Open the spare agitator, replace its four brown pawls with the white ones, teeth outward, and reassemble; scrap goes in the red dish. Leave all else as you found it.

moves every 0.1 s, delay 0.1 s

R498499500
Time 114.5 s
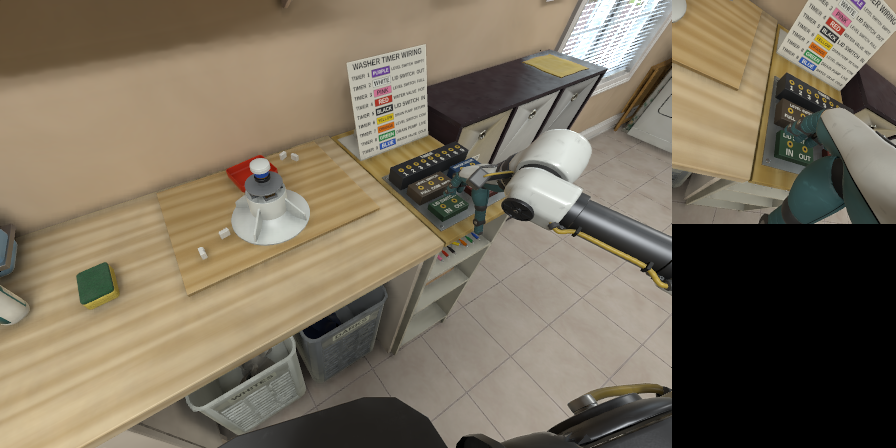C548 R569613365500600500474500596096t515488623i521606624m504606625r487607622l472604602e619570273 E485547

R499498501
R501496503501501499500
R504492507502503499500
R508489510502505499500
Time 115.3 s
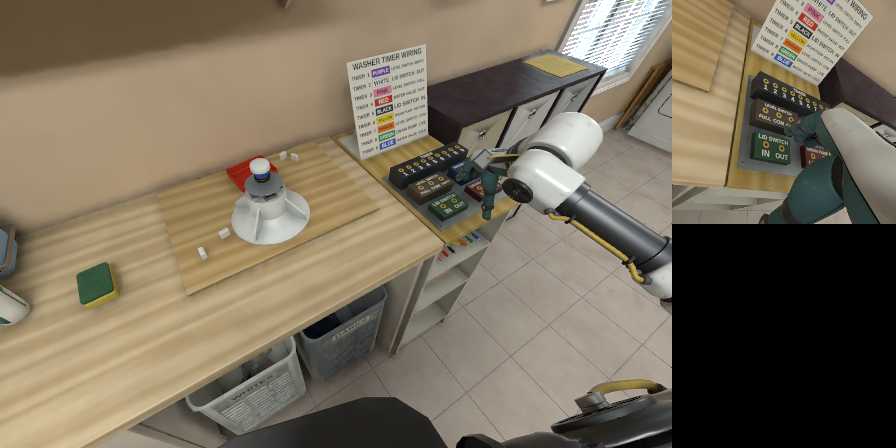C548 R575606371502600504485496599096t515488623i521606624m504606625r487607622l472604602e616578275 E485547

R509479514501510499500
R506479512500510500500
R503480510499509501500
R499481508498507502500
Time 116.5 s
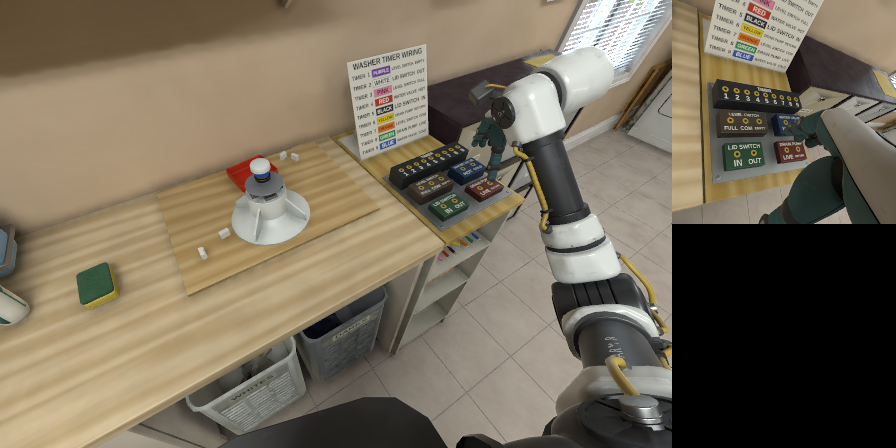C548 R577591379500600500508500600096t515488623i521606624m504606625r487607622l472604602e591596297 E485547

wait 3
R498497499
hold
R498497498
hold
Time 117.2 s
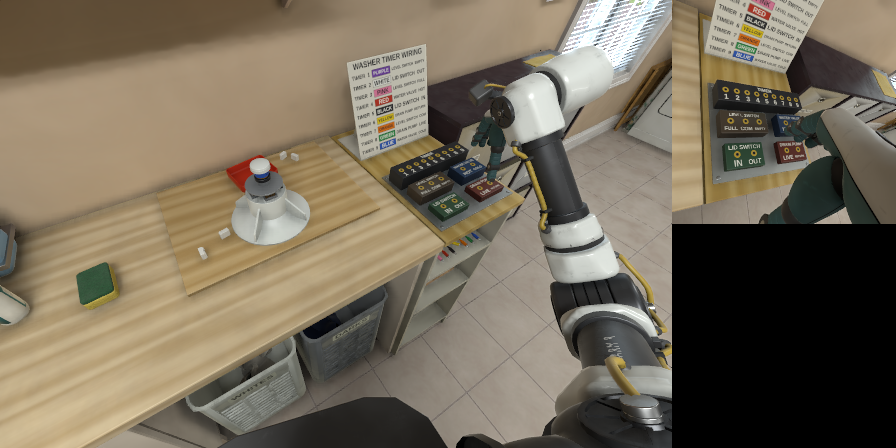C548 R577590379500600500508500600096t515488623i521606624m504606625r487607622l472604602e591596297 E485547

R499498499
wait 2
B501496506
B502489520
B504481536
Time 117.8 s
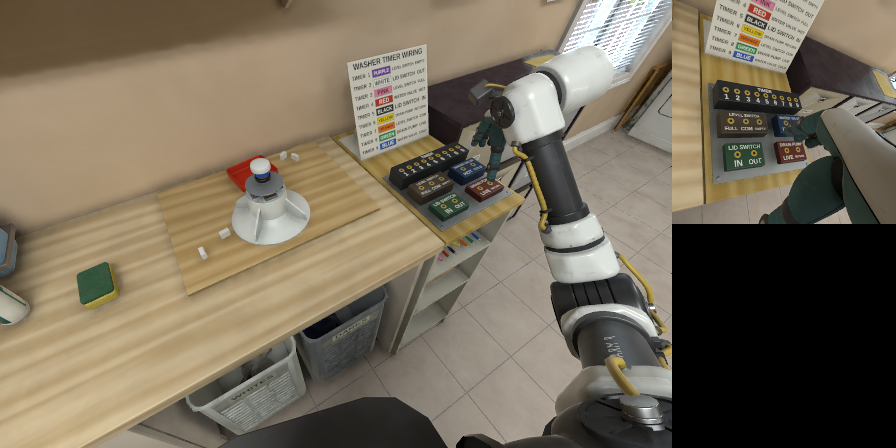C548 R577590379500600500508500600096t515488623i521606624m504606625r487607622l472604602e592596300 E485547

B507473549
B509466560
B510463567
B510463568
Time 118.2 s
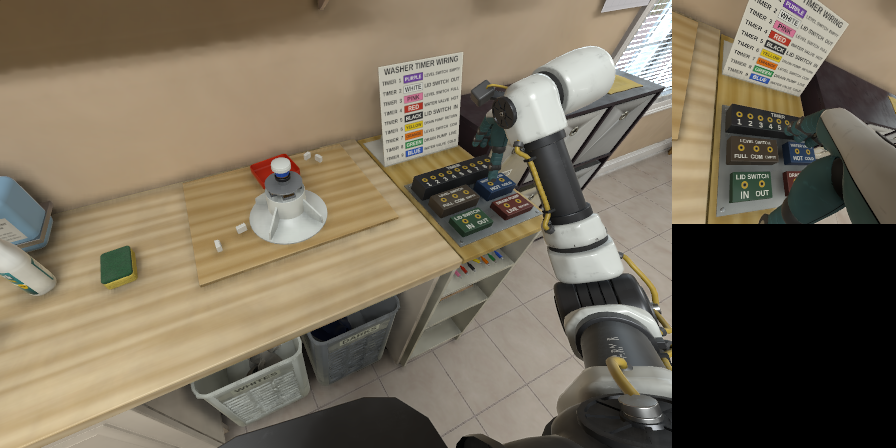C548 R577590379500600500508500600096t515488623i521606624m504606625r487607622l472604602e592595301 E485547

B509464567
B508466563
B507472553
B506479538
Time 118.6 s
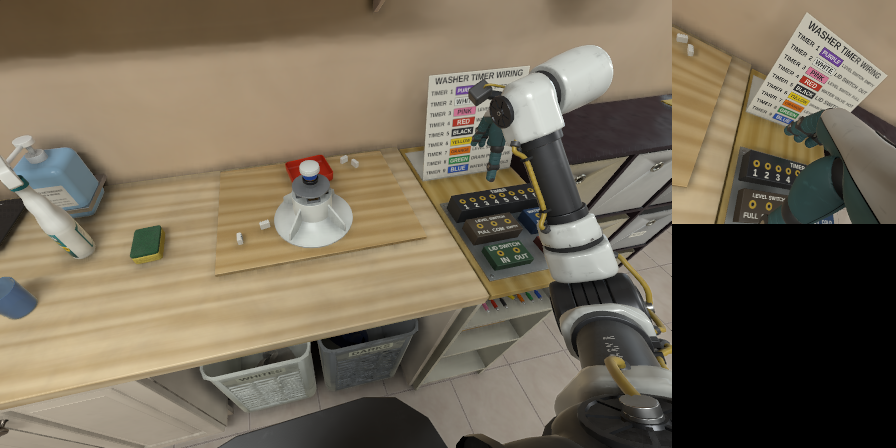C548 R576590379500600500508500600096t515488623i521606624m504606625r487607622l472604602e590596299 E485547

R497497498 B503487524
B501494511
B499495511
B497488524
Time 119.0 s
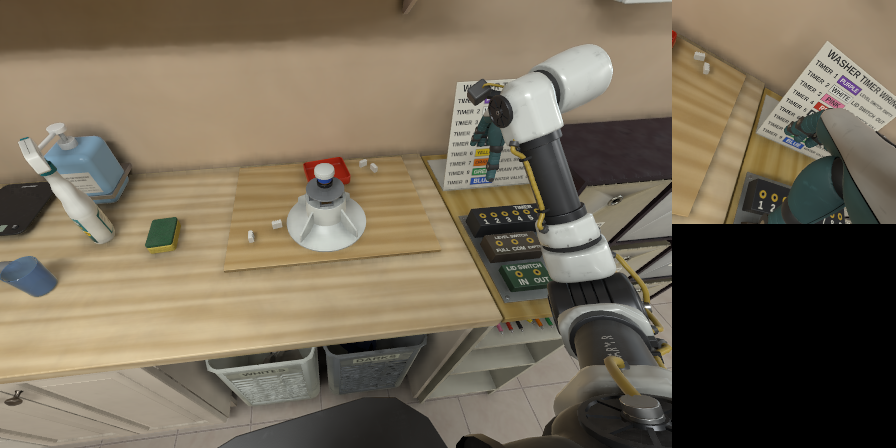C548 R576590378500600500508500600096t515488623i521606624m504606625r487607622l472604602e590596297 E485547

B495478541
B494470554
B493465563
B493462569
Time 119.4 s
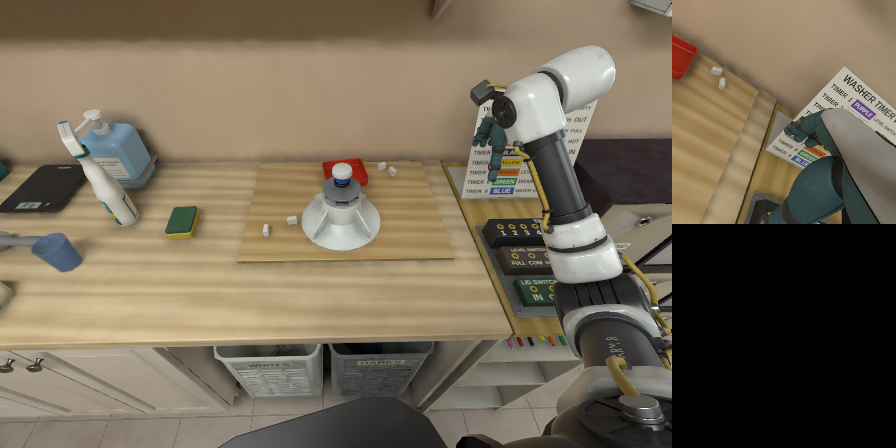C548 R578590379500600500508500600096t515488623i521606624m504606625r487607622l472604602e593595300 E485547

B494462570
B494465566
B494469558
B495474548
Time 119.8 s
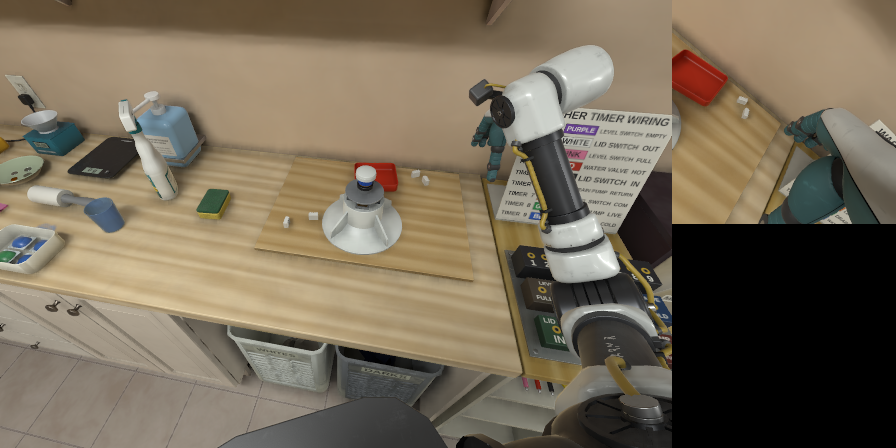C548 R576590379500600500508500600096t515488623i521606624m504606625r487607622l472604602e590596298 E485547

B497482534
B498491519
B498496510
B495494514
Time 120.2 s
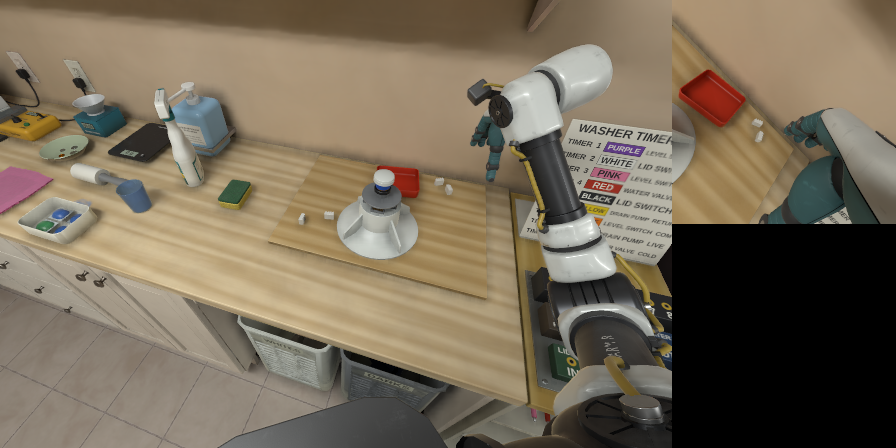C548 R576590379500600500508500600096t515488623i521606624m504606625r487607622l472604602e589596297 E485547

B491487527
B486480542
B482475554
B480471562
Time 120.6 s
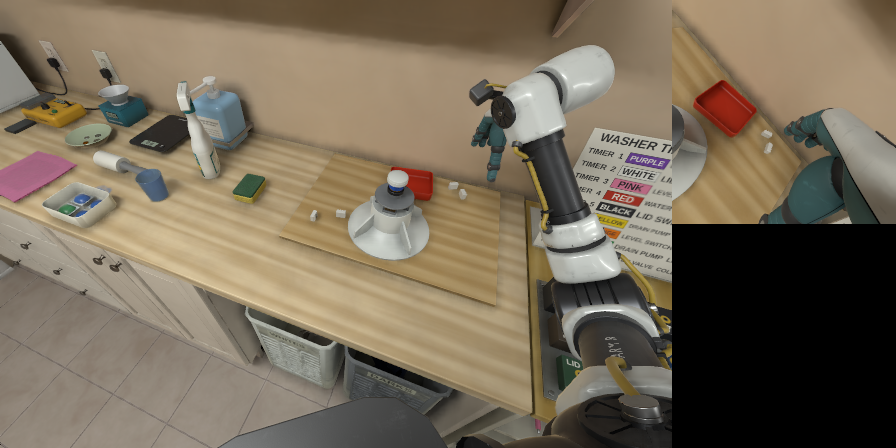C548 R578590379500600500508500600096t515488623i521606624m504606625r487607622l472604602e594595297 E485547

B479469565
B479469567
B480471563
B482474556
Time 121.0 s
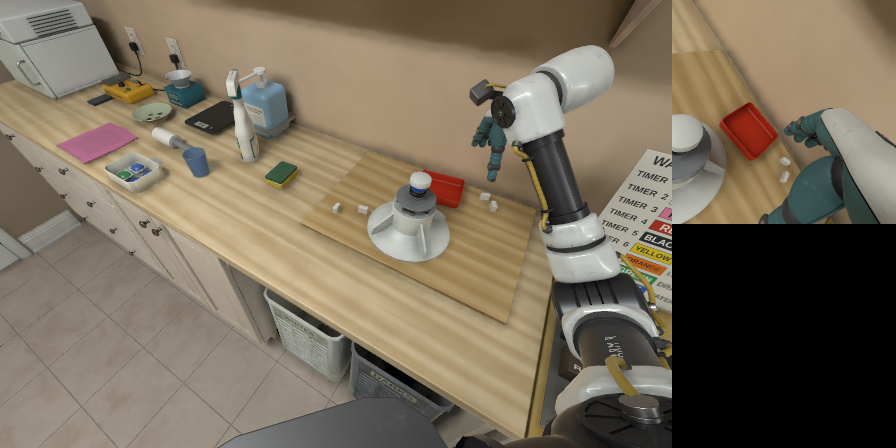C548 R577590379500600500508500600096t515488623i521606624m504606625r487607622l472604602e590596298 E485547

B486479546
B489485535
B494492519
hold
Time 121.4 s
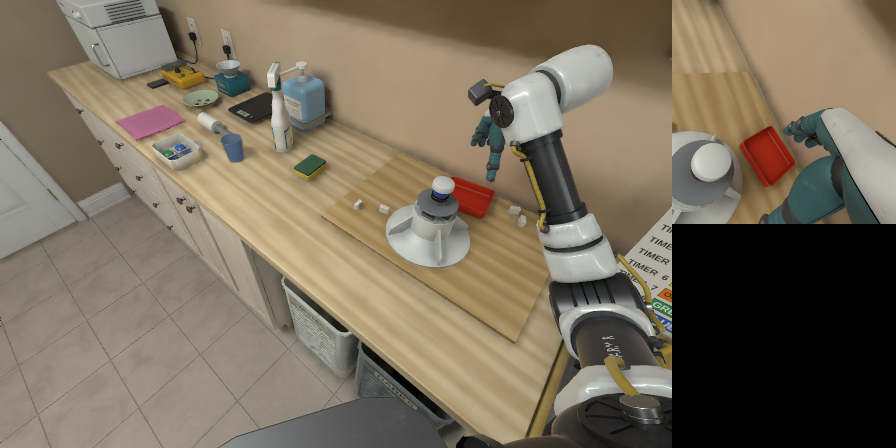C548 R576590379500600500508500600096t515488623i521606624m504606625r487607622l472604602e589596298 E485547

hold
hold
hold
hold
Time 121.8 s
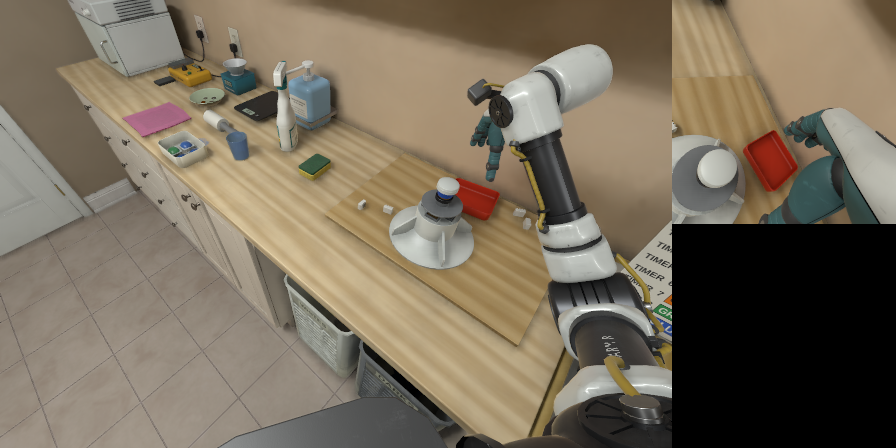C548 R576590379500600500508500600096t515488623i521606624m504606625r487607622l472604602e591596298 E485547

hold
hold
hold
hold
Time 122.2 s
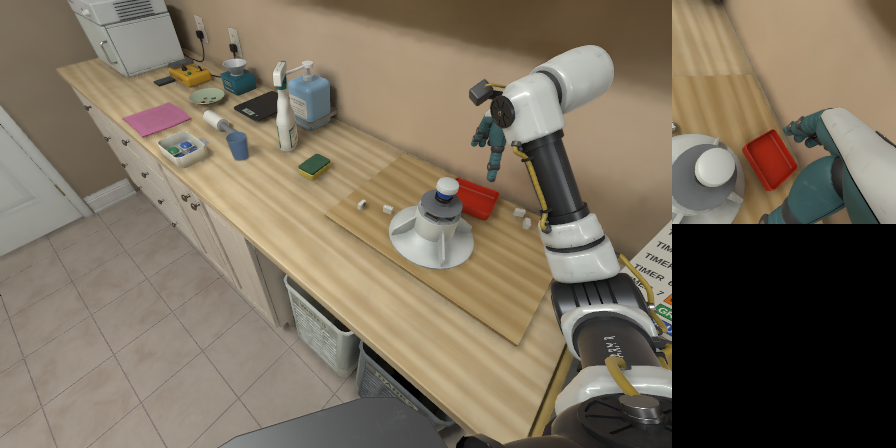C548 R577590379500600500508500600096t515488623i521606624m504606625r487607622l472604602e591596298 E485547

E493497
E471489
E444479
E426473
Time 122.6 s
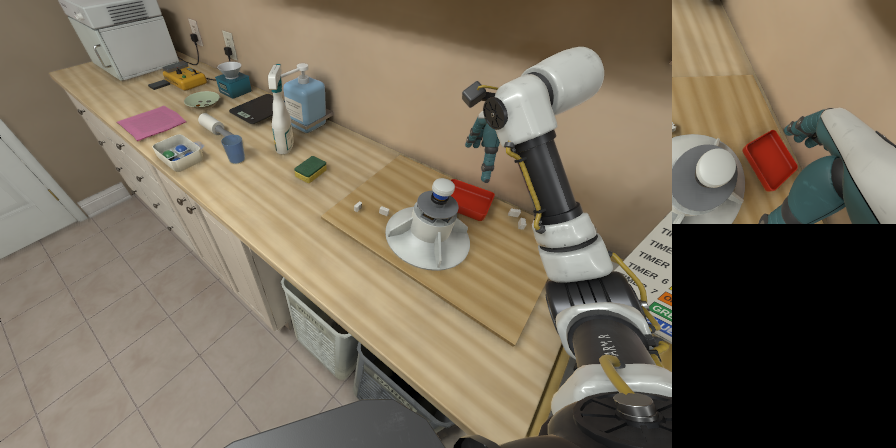C546 R567591383500600500502500600096t515488623i521606624m504606625r487607622l472604602e587596303 E481546

E430474
E453482
hold
hold
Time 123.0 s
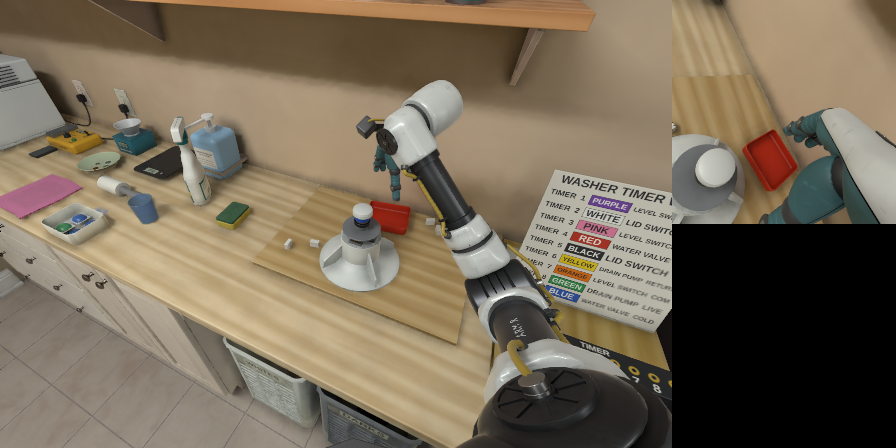C541 R526593393500600500477500597096t515488623i521606624m504606625r487607622l472604602e565598320 E467541

hold
hold
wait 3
Ri499500500m500491500r500498500
Ri497500500m500470494r500475500l501490505
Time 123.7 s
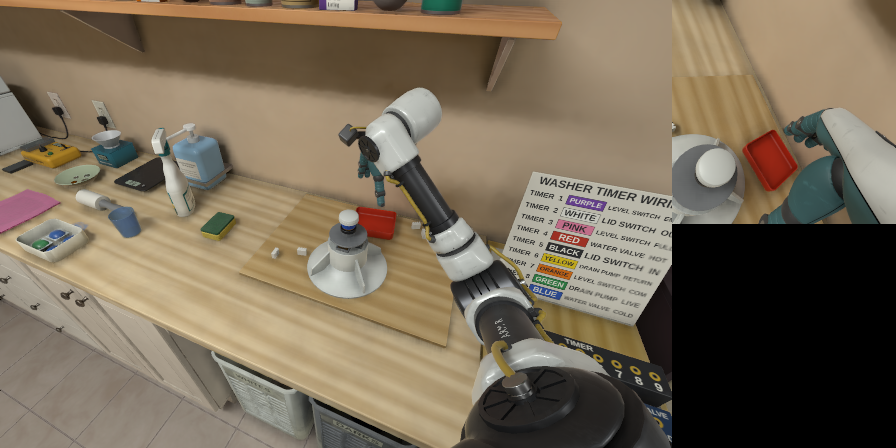C540 R521593394500600500474500596096t515488623i521606624m504606625r487607622l472604602e562598322 E465540

Ri495500500m501448474r501445484l504460505
Ri495500500m502451454r502442458l507438483
Rm502472458r502465448l506450456
Rm501492477r501490464l503478457
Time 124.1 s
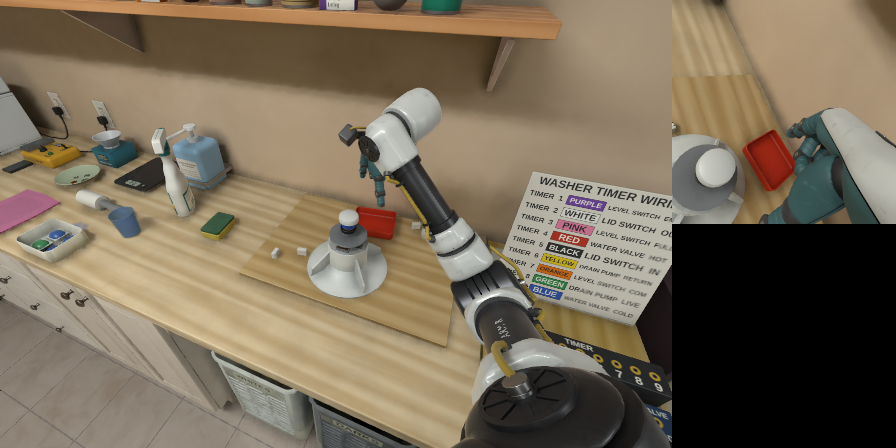C540 R521593394500600500474500596072t515488623i515605624m506545582r489541581l478540585e562598322 E465540

Rl500499478
Rm500500498r501500496l500501494
Rl501500498
Rl501500498
hold
Rl500500498
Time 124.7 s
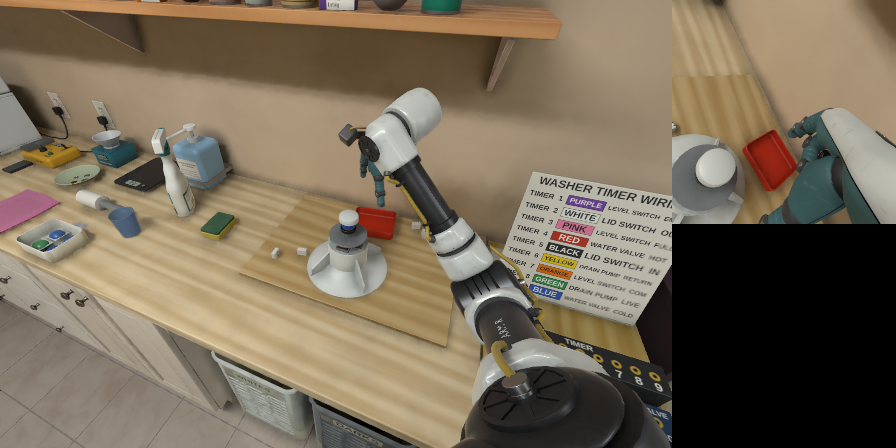C540 R521593394500600500474500596072t515488623i515605624m506544574r491540566l479539561e562598322 E465540

hold
Rl500500499
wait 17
R497494498500499500500t500504502i500492502
R494491497500496500500t500512502i500483502
R485500494500492500500t500513501i500484501
R476512491500488500500t500511501i500489500
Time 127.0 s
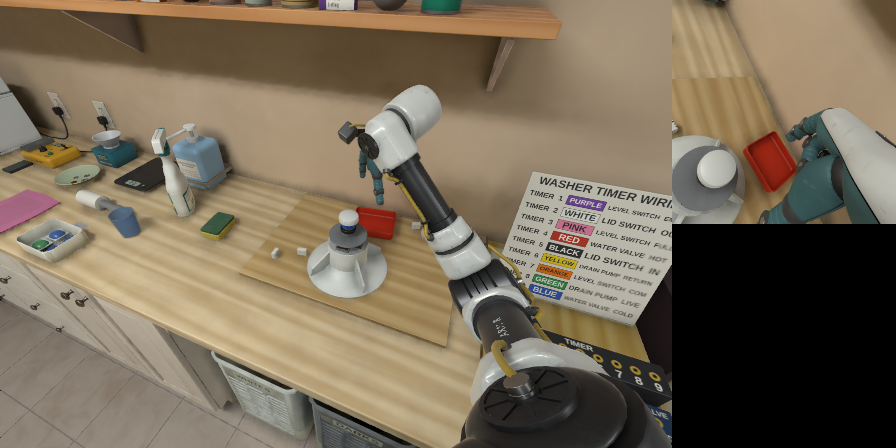C540 R520591393500600500470500595059t515495624i515592626m506544574r491540566l479538560e560599323 E465540

R472521490500485500500t500506500i500497500
R475522491500485500500i500497500
R484519494500490500500t500502498
R493513497500495500500t500498500i500499500
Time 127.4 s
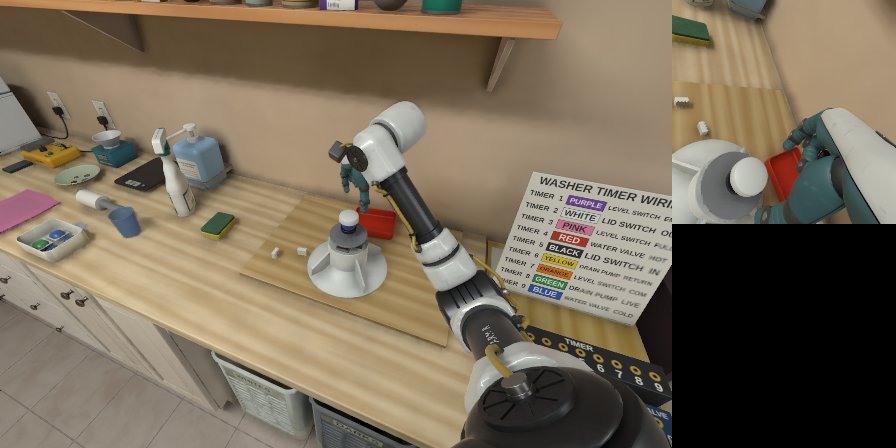C540 R511599390500600500454500589046t515504625i515586626m506544574r491540566l479538560e557604320 E465540

R498507498t500510500i501487499m500500499r499500498l500501499
Rt500503500i500499500m500499500r499500500l500501500
hold
Rt500502500i500501500r500500501
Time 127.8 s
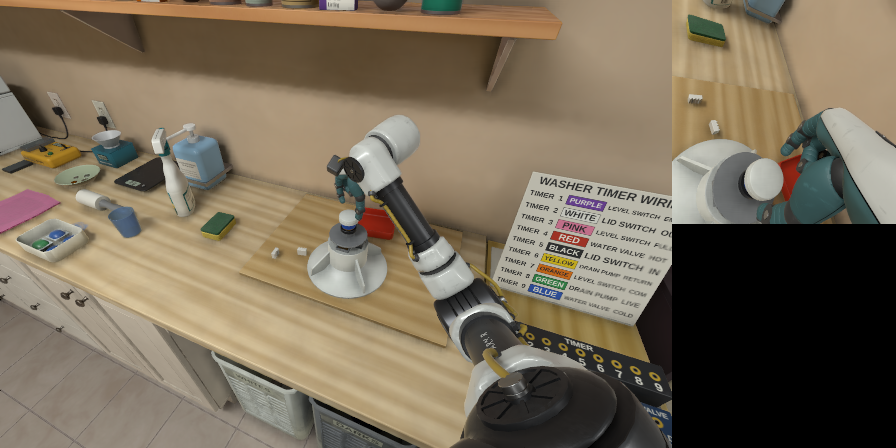C540 R509603390500600500450500586037t515509625i516578625m506544574r490540565l479539559e556606319 E465540

Rt500502500i500502500
R499501499m500501500
R499506498
R499511498
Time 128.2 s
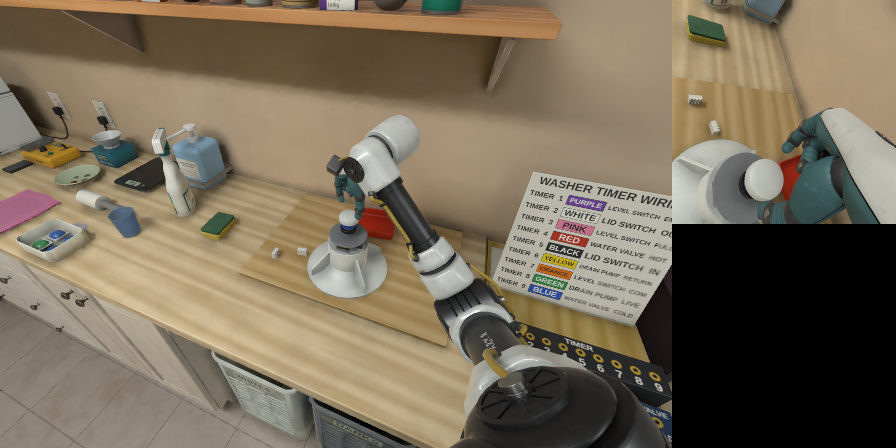C540 R509604390500600500450500586038t515510625i515583626m506543574r490540566l479539560e557606318 E465540

R499512498
R499510499
R500507499
R500504499t500503500i500495500
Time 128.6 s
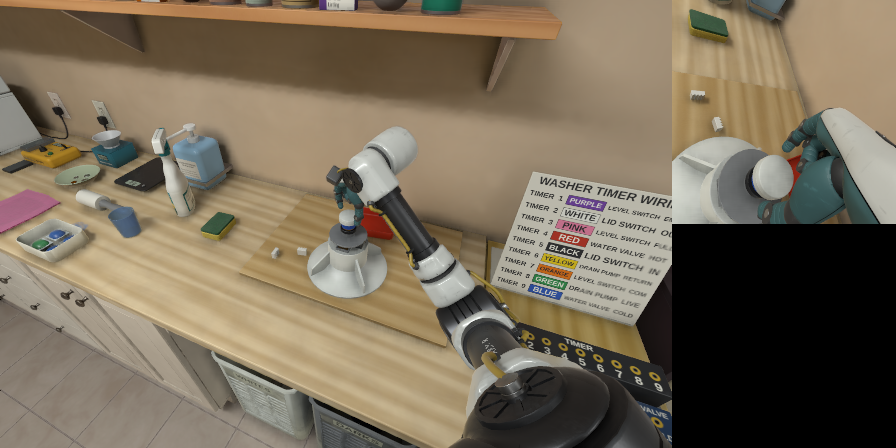C540 R508609390500600500450500586039t515510625i515583626m506544574r490540566l479539560e557608316 E465540

R499501499
R499500498t500503500i500495500
Rt500503500i500495500
Rt500503500i500495500
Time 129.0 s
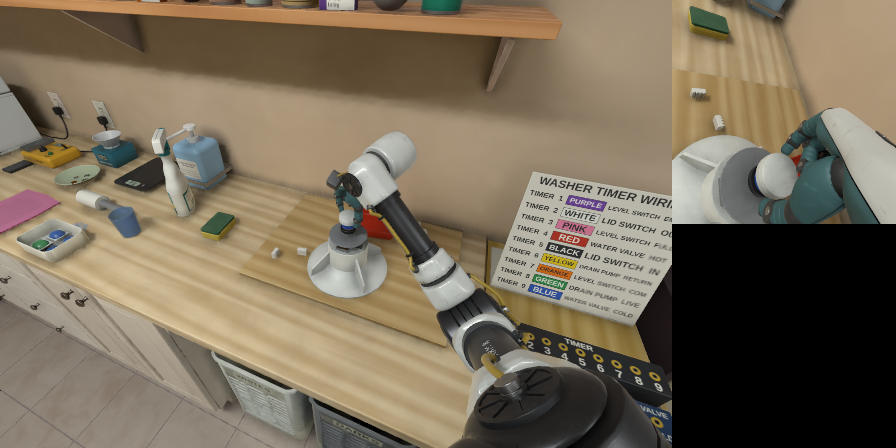C540 R508611389500600500450500586033t515513625i515578626m506544574r490540566l479539560e558609316 E465540

Rt500504500i500499500
Rt500504500
Rt500504500
Rt500501500i500498500
Rt501517496i502481496m500500498r500500498l500500498
R499497499t502533490i504466489m500500497r500500497
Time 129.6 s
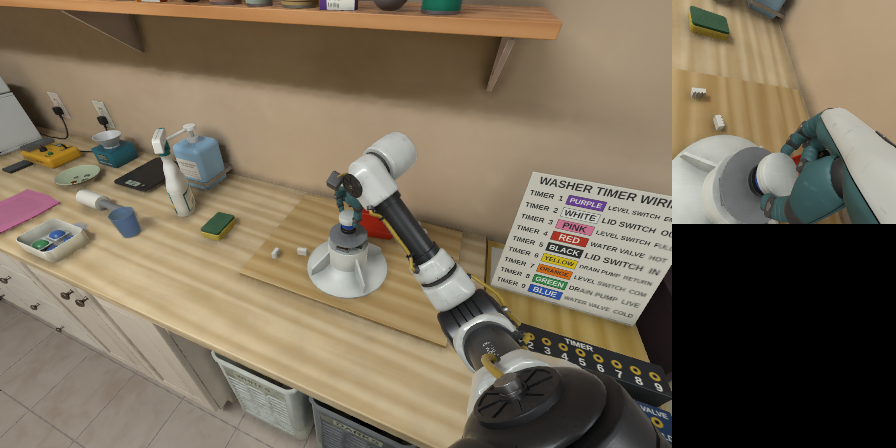C540 R508611389500600500450500586028t515518625i515577626m506544574r490540566l479539560e558609316 E465540

R499496499t504542484i506457483m500500497r500500497l501500497
R500495499m500500497r500500497
R500494499t504543483i506458482m500500497r500500497l501501498
R500493499t504542483m500500497r500500497l501500498
